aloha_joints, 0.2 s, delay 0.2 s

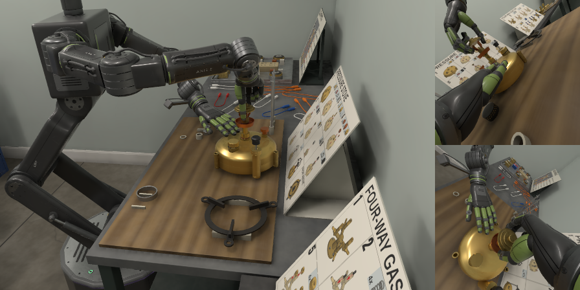R joints 89 49 -85 63 122 -78 -68, 557 -287 177, 0 1 -100, 18 98 1, 43, tips 15 18 124, 24 76 125, 6 75 124, -10 40 65, -21 39 58. L joints 58 10 -87 90 18 -34 47, 466 -180 27, 24 -34 -91, -52 75 -41, 30, tips 55 -104 74, 27 -143 97, 5 -154 101, -17 -145 97, -40 -123 85. Torso joints 380. Base. Camera 492 -1297 601, -2 89 -46, 100 -1 -5
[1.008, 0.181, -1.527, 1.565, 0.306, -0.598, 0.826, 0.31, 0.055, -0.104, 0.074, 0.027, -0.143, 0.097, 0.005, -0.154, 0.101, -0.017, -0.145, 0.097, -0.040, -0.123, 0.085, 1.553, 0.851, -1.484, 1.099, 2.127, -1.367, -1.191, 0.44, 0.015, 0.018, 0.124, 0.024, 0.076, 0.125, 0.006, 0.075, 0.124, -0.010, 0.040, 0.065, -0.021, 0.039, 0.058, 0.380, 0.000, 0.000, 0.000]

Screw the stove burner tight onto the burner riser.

[1.043, 0.162, -1.571, 1.530, 0.398, -0.623, 0.804, 0.16, 0.055, -0.104, 0.074, 0.027, -0.142, 0.098, 0.005, -0.125, 0.124, -0.017, -0.144, 0.099, -0.040, -0.123, 0.085, 1.581, 0.989, -1.537, 1.387, 1.927, -1.070, -0.625, 0.23, 0.016, 0.035, 0.121, 0.023, 0.066, 0.124, 0.006, 0.067, 0.123, -0.010, 0.040, 0.060, -0.020, 0.039, 0.054, 0.380, 0.000, 0.000, 0.000]
